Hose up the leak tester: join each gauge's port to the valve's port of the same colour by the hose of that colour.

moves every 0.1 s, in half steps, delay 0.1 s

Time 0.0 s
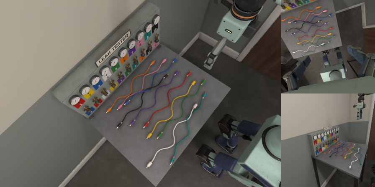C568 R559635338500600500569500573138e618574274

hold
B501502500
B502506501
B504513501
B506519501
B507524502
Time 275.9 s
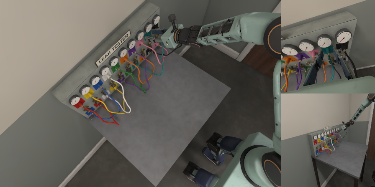C568 R501682401437555555566500575049e576580310

hold
hold
R505498495
R514492486
R526480476
R534466467
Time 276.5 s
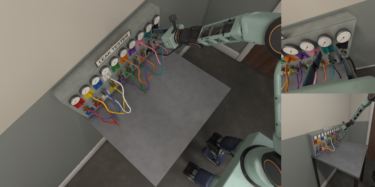C568 R502681400437555555566500575055e576579309

R542460452
R549462437
R556464422
R560464411498500498500
R562466407498502498500
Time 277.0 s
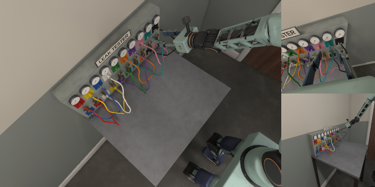C568 R514672385437554555566500575055e583566296

R560470411
R551476425
R539486452
R524494476
R510498491498500500500
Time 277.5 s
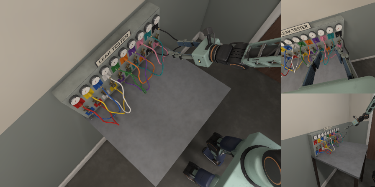C568 R528664365438555556567500574055e588555276

hold
hold
hold
hold
hold
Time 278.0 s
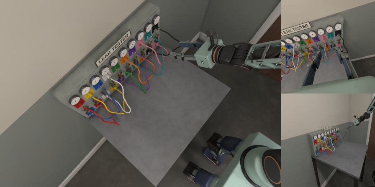C568 R530664364438556555567500574055e589554275

hold
hold
hold
hold
hold
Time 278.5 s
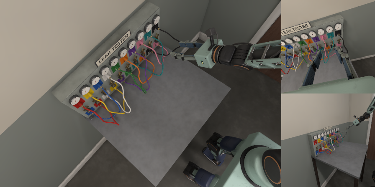C568 R530664364438556555567500574055e589554275

done
